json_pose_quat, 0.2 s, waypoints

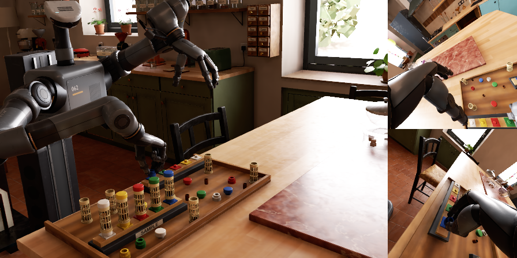R 491 -209 75, 0 1 -100, 43 90 1, 12, tips 17 32 123, 25 60 125, 6 61 125, -13 42 57. L 599 -98 321, 0 0 -100, -100 0 0, 96, tips 17 13 122, 29 -106 123, 6 -107 125, -18 -107 121. Camera 1048 -1196 549, -37 88 -30, 93 37 -4
{"right": {"position": [0.491, -0.209, 0.075], "rotation": [0.000, -0.219, -0.976, -0.004], "gripper": 0.012, "thumb": [0.017, 0.032, 0.123], "index": [0.025, 0.060, 0.125], "middle": [0.006, 0.061, 0.125], "ring": [-0.013, 0.042, 0.057]}, "left": {"position": [0.599, -0.098, 0.321], "rotation": [0.000, -0.707, 0.707, 0.000], "gripper": 0.096, "thumb": [0.017, 0.013, 0.122], "index": [0.029, -0.106, 0.123], "middle": [0.006, -0.107, 0.125], "ring": [-0.018, -0.107, 0.121]}}

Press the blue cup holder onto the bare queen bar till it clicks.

{"right": {"position": [0.491, -0.210, 0.060], "rotation": [0.003, -0.221, -0.975, -0.003], "gripper": 0.000, "thumb": [0.018, 0.039, 0.122], "index": [0.025, 0.056, 0.124], "middle": [0.006, 0.055, 0.123], "ring": [-0.013, 0.043, 0.057]}}
